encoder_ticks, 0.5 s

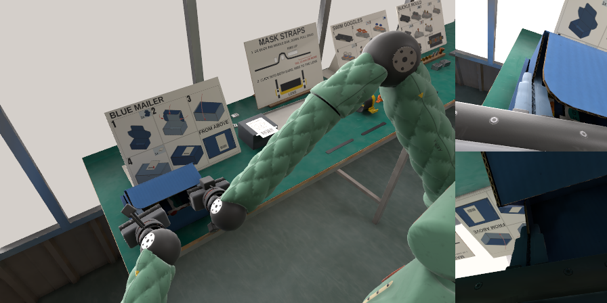R joints 148 -8 -120 111 -110 77 132, 663 232 126, 94 -14 -30, 17 99 4, 2. L joints -31 95 49 135 45 -52 66, 681 427 126, 95 -6 -29, -4 -100 6, 2. Torso joints 302. Base. Camera 78 538 782, 62 -45 -64, -62 -79 -4
3733,1953,683,3314,800,2928,3549,2,1696,3124,2601,3580,2564,1454,2803,2,302,0,0,2048

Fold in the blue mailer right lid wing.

3733,1953,684,3314,798,2928,3555,32,1694,3126,2601,3580,2559,1448,2807,0,302,0,0,2048
